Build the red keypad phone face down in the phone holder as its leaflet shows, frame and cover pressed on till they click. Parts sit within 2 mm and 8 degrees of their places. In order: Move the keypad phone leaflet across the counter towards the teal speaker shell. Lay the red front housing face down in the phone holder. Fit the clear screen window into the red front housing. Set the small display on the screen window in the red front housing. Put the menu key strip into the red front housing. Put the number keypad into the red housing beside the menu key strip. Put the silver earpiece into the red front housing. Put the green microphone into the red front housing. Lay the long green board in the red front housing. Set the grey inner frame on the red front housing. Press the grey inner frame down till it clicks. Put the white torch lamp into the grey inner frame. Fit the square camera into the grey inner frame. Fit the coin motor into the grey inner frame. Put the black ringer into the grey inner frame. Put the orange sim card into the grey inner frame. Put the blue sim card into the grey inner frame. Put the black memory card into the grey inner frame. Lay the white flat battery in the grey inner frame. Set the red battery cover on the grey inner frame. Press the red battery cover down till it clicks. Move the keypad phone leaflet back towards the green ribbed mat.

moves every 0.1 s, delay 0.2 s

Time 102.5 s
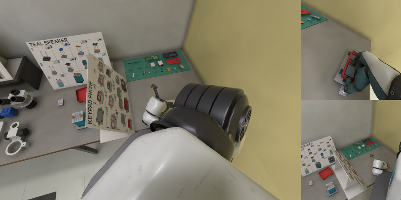C560 R525668333494597522597501523032t515515608i515579609m506544574r490540566l478539559e556623257 E450560

Rt501504499i501495498
Rt501505498
hold
Rt500501500i500497500
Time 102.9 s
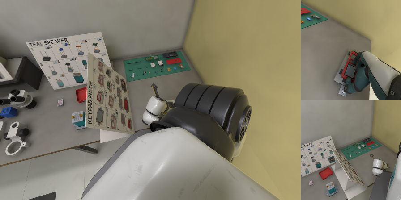C560 R525668333493597521597501523028t516517607i516576608m506544574r490540566l478539559e556623257 E450560

Rt500501500i501497499m500500498r500500498l501501498
Rm500500497r500500497
Rt501501500i500501500m500500501r500500501l500500501
Rt500501500
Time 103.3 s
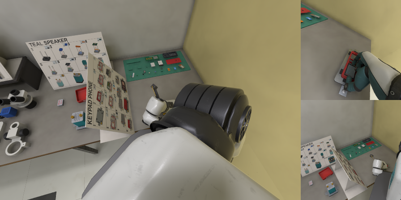C560 R525668332494597521597501523024t516519606i517572607m506544572r490540564l479539558e556623256 E450560

Rm500500502
hold
R498497500t500499500
R498494500
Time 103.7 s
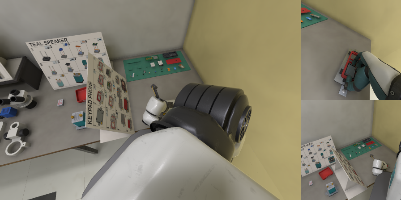C560 R525668332494597521597501523024t517520606i517574607m506544574r490540566l478539560e556623256 E450560

R498489500
R499485499500499500500t499495503i499506503
R499485497500494499500t499490511i498515516
R498489495499487498500t499485516i499517517
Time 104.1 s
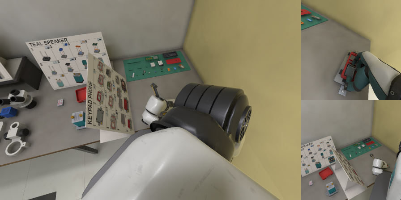C560 R525665332493597522597501523026t517518607i516575608m506544574r490540566l478539560e556623257 E450560

R496493492498479497500t499486513
R496497490498473497500t501491507i500504503
R496499489498470497500t501498502
R495499489498469497500t501499501
